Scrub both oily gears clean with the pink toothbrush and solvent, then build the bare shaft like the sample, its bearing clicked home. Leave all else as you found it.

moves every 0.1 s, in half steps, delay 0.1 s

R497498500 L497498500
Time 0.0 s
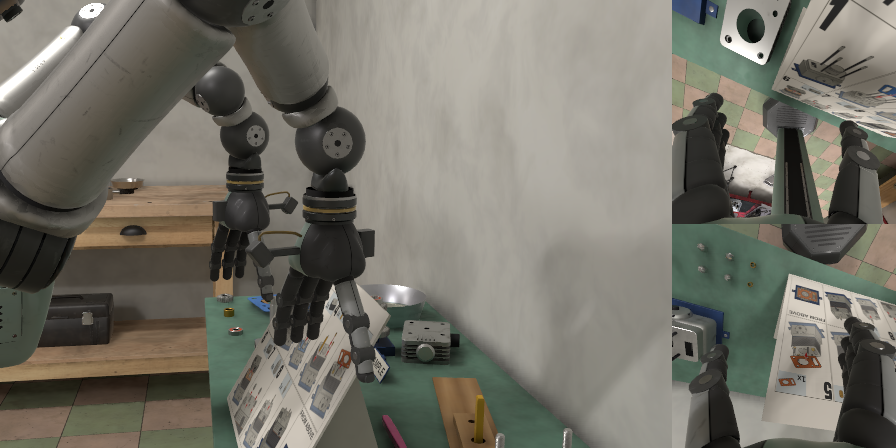C510 R500571455500600500446500584126t500425645i523574647m500574647r477574647e482477385 L466576546499600500553500415126t500576645i523426647m500426647r477426647e401476577

R497494500 L497494500
R497482500e502484503 L497484500e503486500
R498466501e504466505 L497468500e503470500
R497454502e501456504 L497454500e502458499
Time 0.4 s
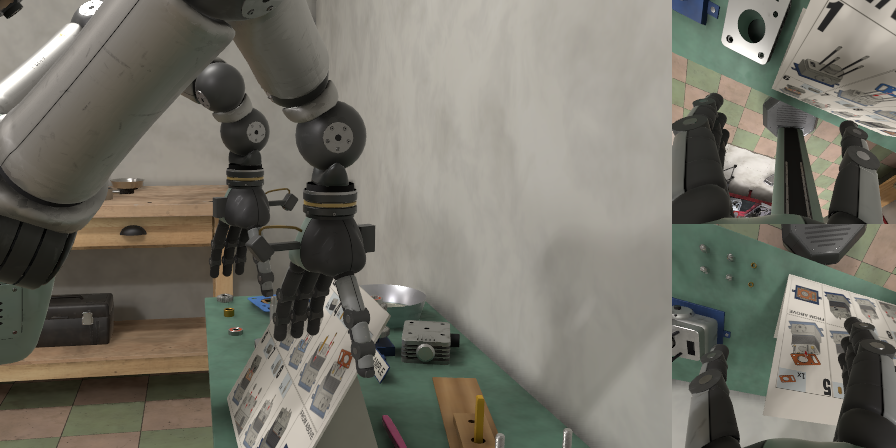C510 R500568455500600500446500584126t500425645i523574647m500574647r477574647e482476385 L466573546499600500553500415126t500576645i523426647m500426647r477426647e401475577

R496448501e497454502 L497446500e498456497
R497450500e498456501 L497450500e499458498
R497456500e502460503 L497458500e503462500
R497462500e504460505 L498462501e503462500
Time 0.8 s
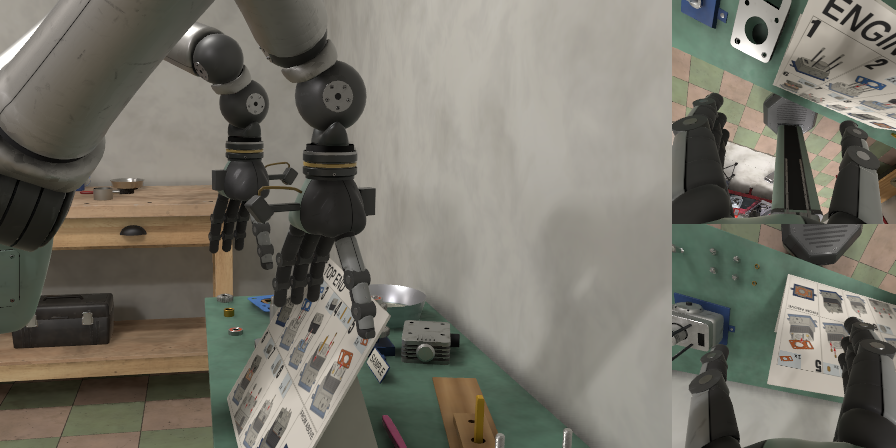C510 R500558455500600500446500584126t500425645i523574647m500574647r477574647e481466385 L465563546499600500553500415126t500576645i523426647m500426647r477426647e400466576

R497460500e502458503 L498458501e503460500
R497458500e502458503 L497458500e503460500
R497456500e502458503 L497458500e503460500
R497458500e504460505 L496460501e503462500
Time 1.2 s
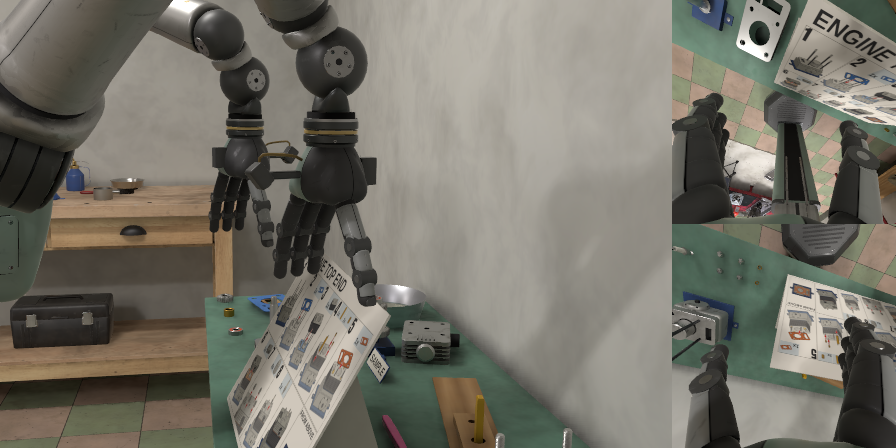C510 R500549455500600500446500584126t500425645i523574647m500574647r477574647e481457385 L466554546499600499553500415126t500576645i523426647m500426647r477426647e400457576

R497464500e505460506 L497464500e506462501
R497476500e508468507 L497476500e507470502
hold
hold
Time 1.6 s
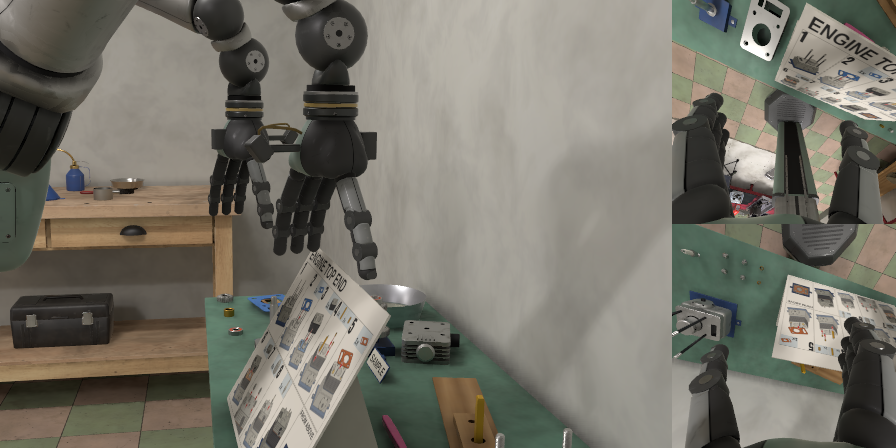C510 R500543455500600500446500584126t500425645i523574647m500574647r477574647e482449385 L466548546499600500553500415126t500576645i523426647m500426647r477426647e401449577

hold
hold
R496496501
hold
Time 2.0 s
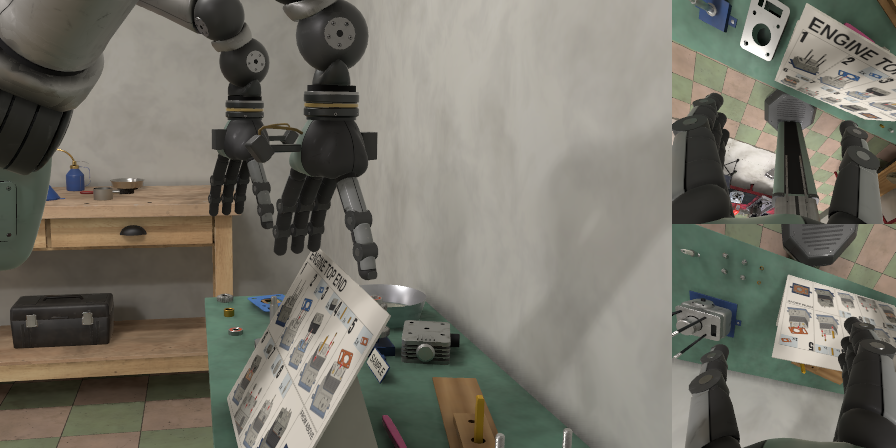C510 R500543455500600500446500584126t500425645i523574647m500574647r477574647e482449385 L466548546499600500553500415126t500576645i523426647m500426647r477426647e401449577

R497496500
R500496497502502499500
R502494496502504499500
R502492493500504497500
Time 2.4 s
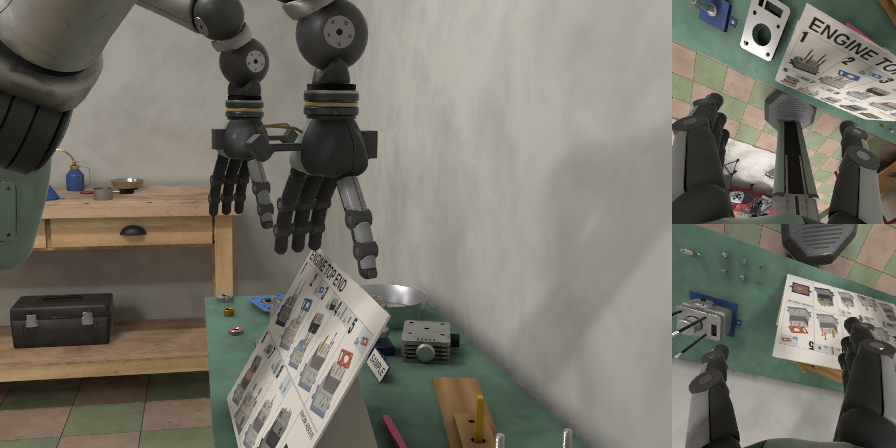C510 R500543455500600501447499585126t500425645i523574647m500574647r477574647e482449384 L466548546499600500553500415126t500576645i523426647m500426647r477426647e401449577

R504490489500506497500e491494494
R505488486502508499500e489496488
R506486485503510498500e488498484
R508486484504512495500e487498482
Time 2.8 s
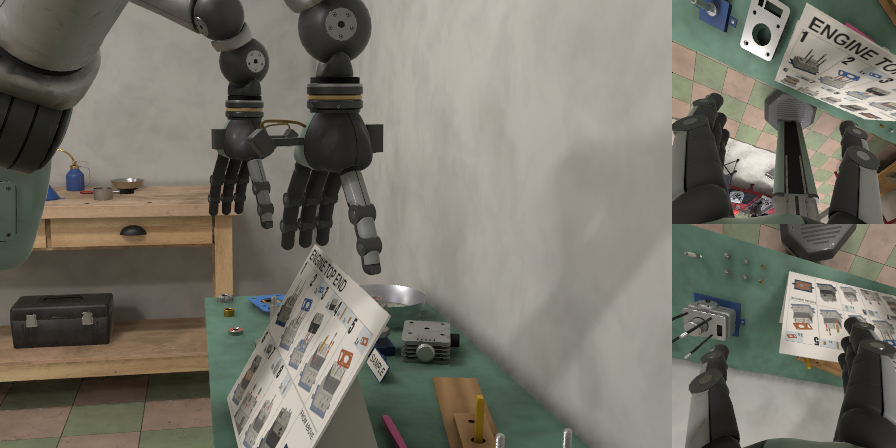C510 R502541453502600502451499587126t500425645i523574647m500574647r477574647e480449382 L466548546499600500553500415126t500576645i523426647m500426647r477426647e401449577

R510484480504512495500e484498482
R510484480505512496500e481500479
R510482477505514496500e481504475
R509482476505516496500e479504473
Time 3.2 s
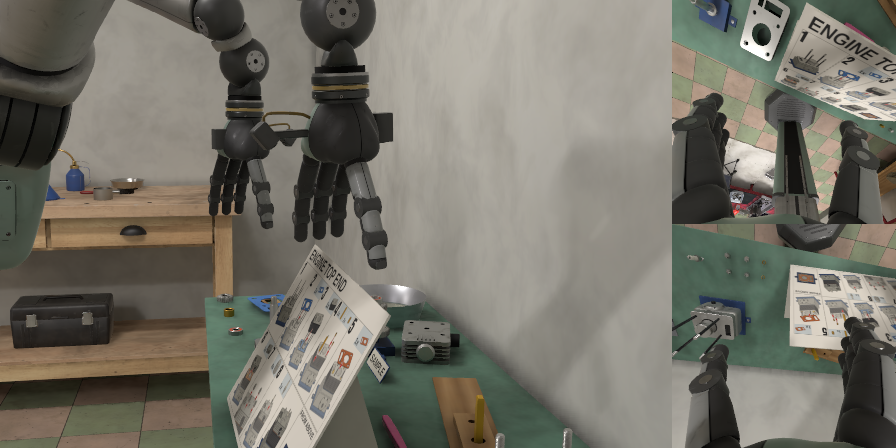C510 R504538448505600505460497592126t500425645i523574647m500574647r477574647e476449376 L466548546499600499553500415126t500576645i523426647m500426647r477426647e401448577

R509482476506518495500e478504471
R508482474508518497500e477508470
R509480473508518497500e476510468
R508482474509518498500e475514467
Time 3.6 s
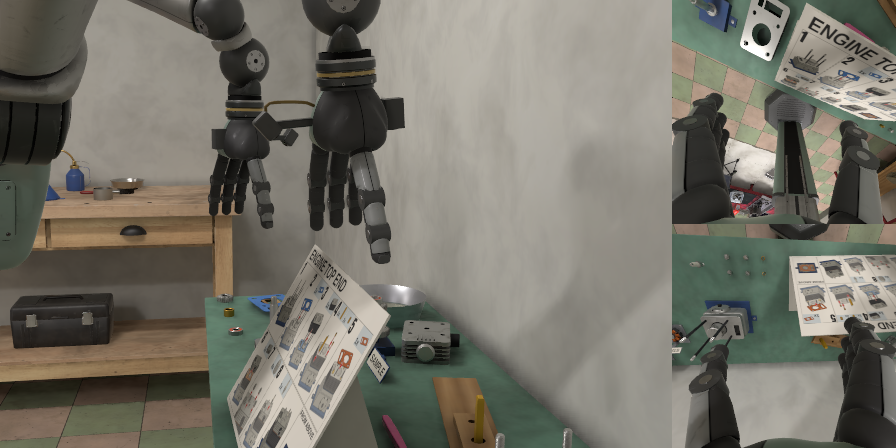C510 R507534443508599510472493596126t500425645i523574647m500574647r477574647e471451369 L466548546499600499553500415126t500576645i523426647m500426647r477426647e401448577

R505484474510518497500e475516467
R503484475512520499500e475520464
R502484476512520499500e476522465
R501488479512518499500e477526467
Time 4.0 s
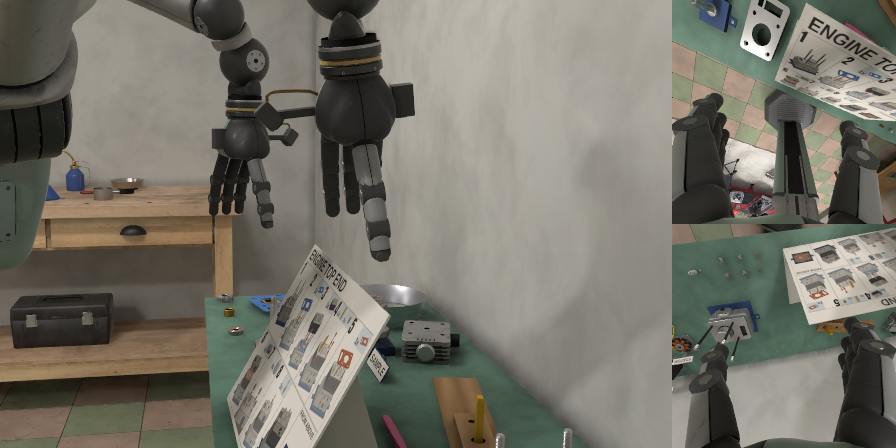C510 R509531437512598517486485598126t500425645i523574647m500574647r477574647e465455361 L466548546499600500553500415126t500576645i523426647m500426647r477426647e401449577

R500488480513518500500e479528469
R499490483514518502500e482534466
R498492487516518501500e484538469
R496494491517516502500e485540471
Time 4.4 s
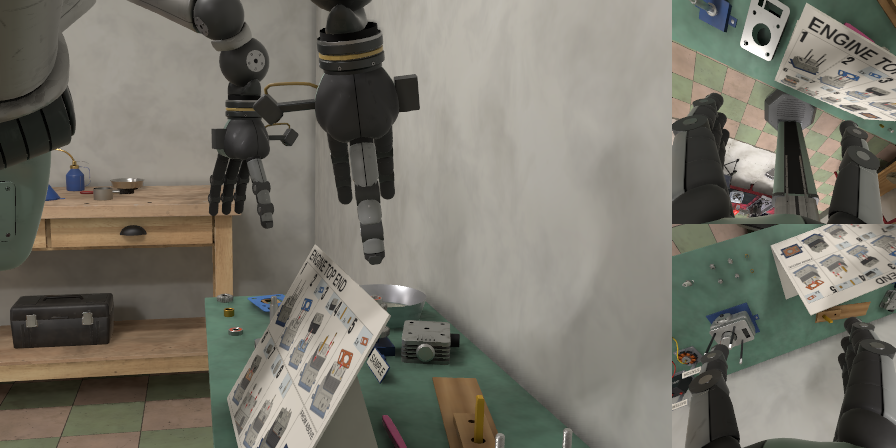C510 R510529433514596526500474597126t500425645i523574647m500574647r477574647e460462353 L466548546499600499553500415126t500576645i523426647m500426647r477426647e401449577

R495494494515514503500e489538476
R495496496515514503500e493544478
R494496502516512505500
R493496508516510505500e501546482
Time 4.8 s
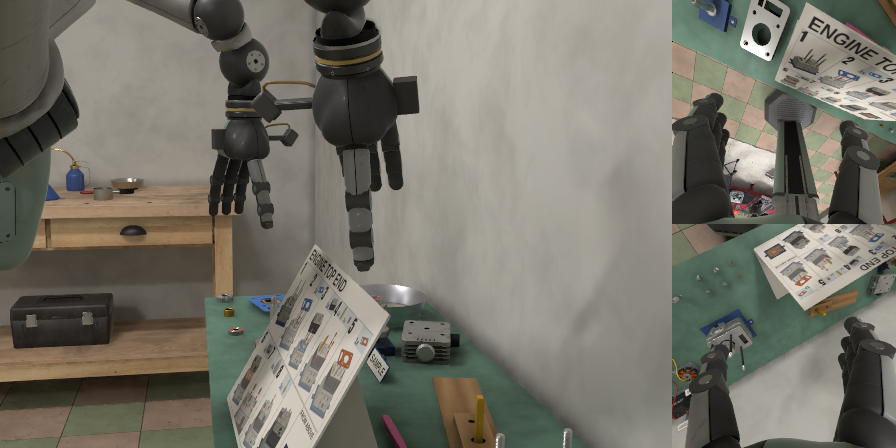C510 R509528432515592536511463592126t500425645i523574647m500574647r477574647e457472346 L466548546499600500553500415126t500576645i523426647m500426647r477426647e401449577

R492496513516508505500e509550486
R491496517516508505500e513552490
R490496520514506505500e517550492
R490496523514504505500e520548497
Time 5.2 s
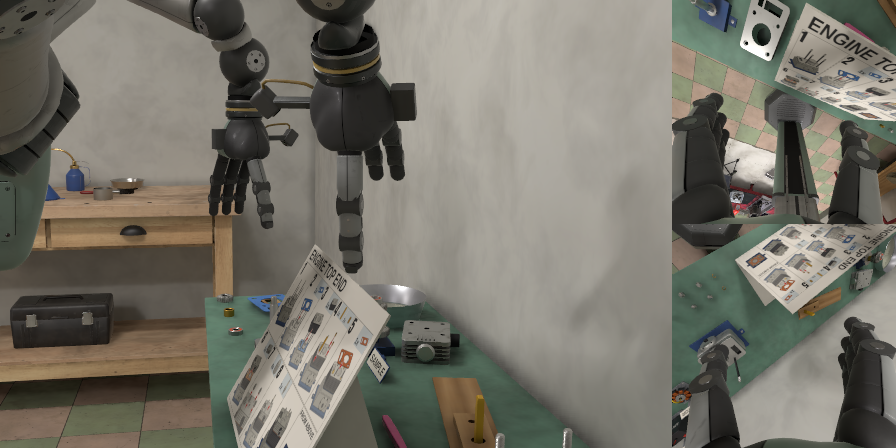C510 R509528435514588546518452586126t500425645i523574647m500574647r477574647e457482343 L466548546499600500553500415126t500576645i523426647m500426647r477426647e401449577

R491494527514502505500e523544500
R490490530514500505500e524538505
R489490531512500506500e529538508
R487488532511500504500e531536511
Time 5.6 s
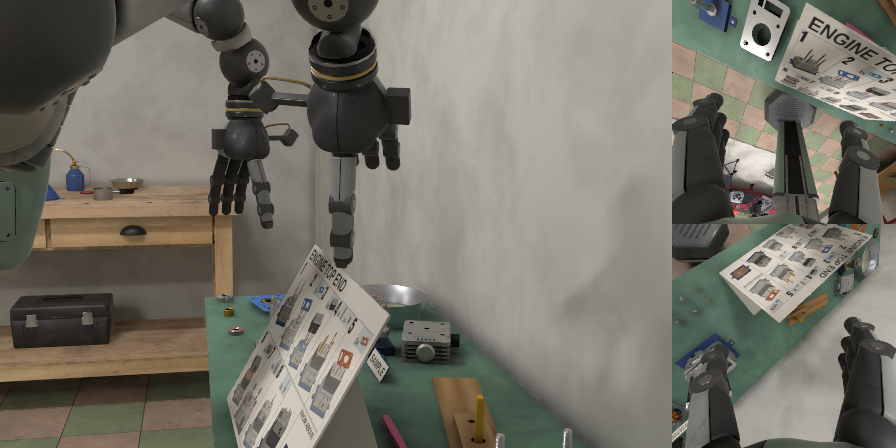C510 R507526441511583555521444580126t500425645i523574647m500574647r477574647e461491343 L466548546499600500553500415126t500576645i523426647m500426647r477426647e401449577

R487486532508498504500e534528512
R487486535507496502500e536520518
R487486535506496501500e533514517
R485484534504496502500e533508517
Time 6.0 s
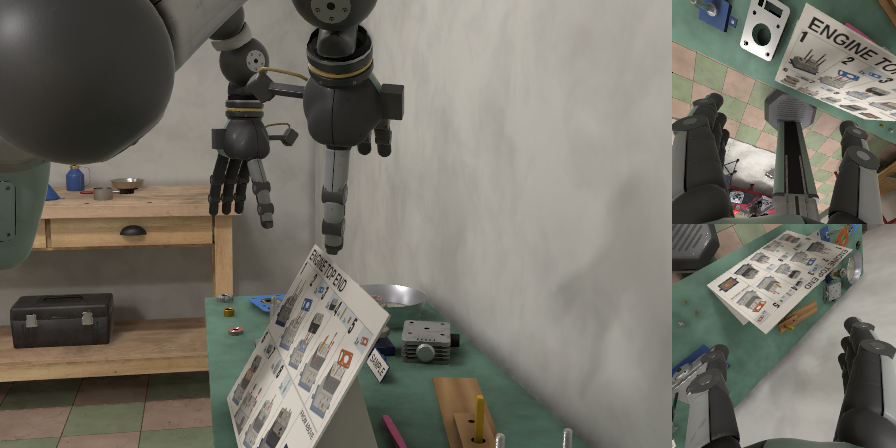C510 R505524449508580560521440577126t500425645i523574647m500574647r477574647e467497345 L466548546499600500553500415126t500576645i523426647m500426647r477426647e401449577

R484482532503496500500e535504519
R485482529e531500521
R486480528502496499500
R487482525
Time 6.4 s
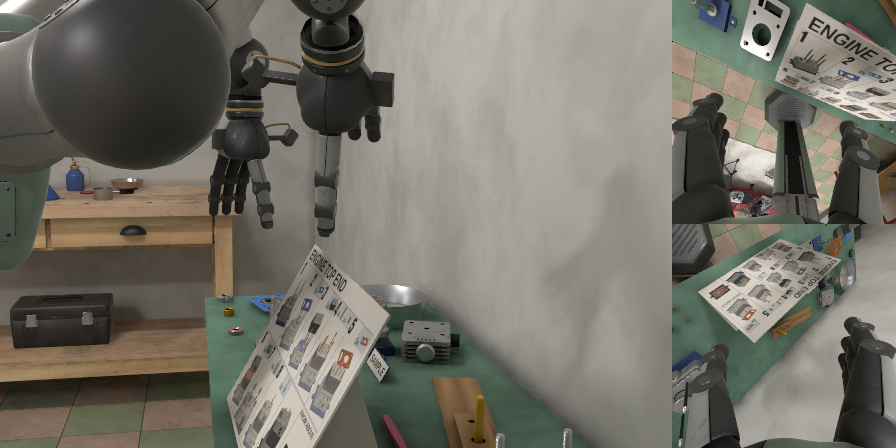C510 R502520455506579561520439576126t500425645i523574647m500574647r477574647e474498349 L466548546499600500553500415126t500576645i523426647m500426647r477426647e401449577

R485482524499498498500e528490524
R487484522496498495500e525478523 Le504498499
R489492528492494493500e529472528
R494504535487490490500e536462538
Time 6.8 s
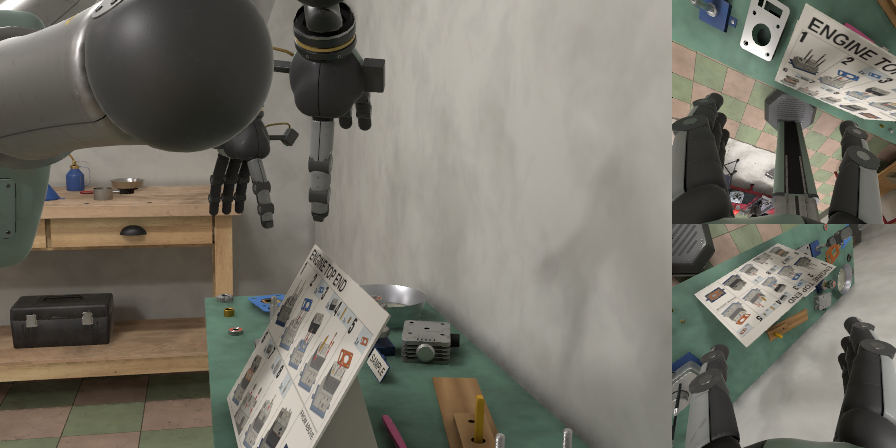C510 R501518460506579561517439578126t500425645i523574647m500574647r477574647e479496354 L466548546499600500553500415126t500576645i523426647m500426647r477426647e401448577

R497514540483490488500e538452544
R501520537482490486500e533450543
R502522529482490486500e526452541
R505520519482492486500e519452538
